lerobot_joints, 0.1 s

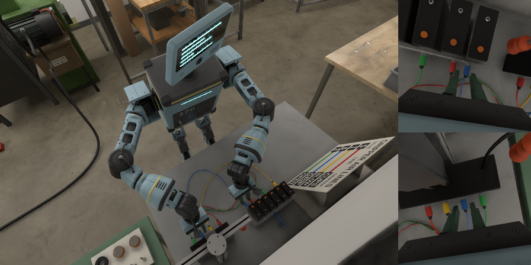R joints 118 37 -112 78 -93 58 -142, 651 -263 72, 33 3 -94, 9 -100 0, 26. L joints 111 1 -99 62 77 -74 70, 626 -16 78, 32 2 -95, 10 -100 1, 25. Torso joints 451. Base. Camera 881 -268 1119, -55 19 -81, 45 89 -10
{"right_j1.pos": 117.9, "right_j2.pos": 37.0, "right_j3.pos": -111.8, "right_j4.pos": 77.8, "right_j5.pos": -93.4, "right_j6.pos": 58.1, "right_j7.pos": -141.7, "right_grip.pos": 23, "left_j1.pos": 110.7, "left_j2.pos": 1.2, "left_j3.pos": -99.4, "left_j4.pos": 61.6, "left_j5.pos": 76.8, "left_j6.pos": -73.7, "left_j7.pos": 69.6, "left_grip.pos": 23, "t1.pos": 450.8, "forward.pos": 0.0, "left.pos": 0.0, "turn_left.pos": 0.0}

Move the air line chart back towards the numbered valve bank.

{"right_j1.pos": 120.8, "right_j2.pos": 38.9, "right_j3.pos": -112.3, "right_j4.pos": 81.8, "right_j5.pos": -93.1, "right_j6.pos": 59.8, "right_j7.pos": -139.7, "right_grip.pos": 23, "left_j1.pos": 113.0, "left_j2.pos": 7.1, "left_j3.pos": -98.6, "left_j4.pos": 70.5, "left_j5.pos": 79.1, "left_j6.pos": -75.5, "left_j7.pos": 75.4, "left_grip.pos": 23, "t1.pos": 450.0, "forward.pos": 0.1, "left.pos": 0.0, "turn_left.pos": 0.0}
